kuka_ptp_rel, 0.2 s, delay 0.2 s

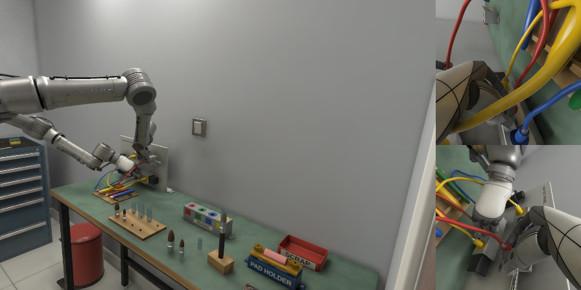R joints 95 40 -123 90 40 -2 31, 733 -42 167, 40 -5 -91, 11 99 0, 1, tips 18 39 122, 19 63 123, 7 49 68, -11 47 60. L joints 55 37 -85 83 1 -17 13, 737 38 63, 74 2 -67, -3 100 -1, 1, tips 18 -38 122, 19 -62 122, 7 -49 68, -11 -46 60. Torso joints 809. Base. Camera -88 -1095 567, 79 58 -22, 60 -80 6

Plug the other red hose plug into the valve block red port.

R: PTP_REL {A1 -0.02, A2 0.26, A3 0.23, A4 0.43, A5 -0.20, A6 -0.34, A7 0.01}
R: GRIP(0.0)
L: PTP_REL {A1 -0.24, A2 0.53, A3 0.13, A4 1.59, A5 -0.40, A6 -1.05, A7 0.18}
L: GRIP(0.4)
